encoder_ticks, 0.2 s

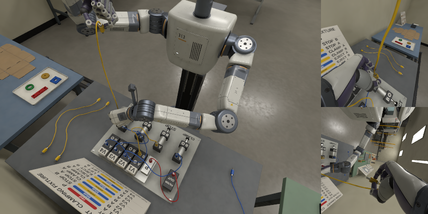R joints 94 47 -37 91 126 -88 -85, 487 -166 615, 63 53 -57, -64 77 0, 3, tips 16 33 107, 19 57 108, 7 45 63, -10 43 56, -22 42 51. L joints 65 12 -67 85 76 -55 40, 527 -163 217, -41 -49 -77, -80 59 5, 18, tips 15 -24 124, 15 -70 125, 7 -43 74, -9 -40 66, -21 -39 59. Torso joints 764. Base. Camera 814 210 897, -51 -26 -82, -50 87 3
3123,2578,1631,3083,3480,1046,1084,3,16,33,107,19,57,108,7,45,63,-10,43,56,-22,42,51,2783,2187,1282,3010,2914,1426,2498,18,15,-24,124,15,-70,125,7,-43,74,-9,-40,66,-21,-39,59,764,0,0,2048

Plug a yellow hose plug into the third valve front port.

3123,2578,1631,3083,3480,1046,1084,0,15,41,104,21,46,100,7,46,63,-10,43,56,-21,41,52,2778,2195,1283,3024,2897,1440,2503,13,15,-27,124,15,-66,125,7,-44,74,-9,-40,66,-21,-39,58,764,0,0,2048
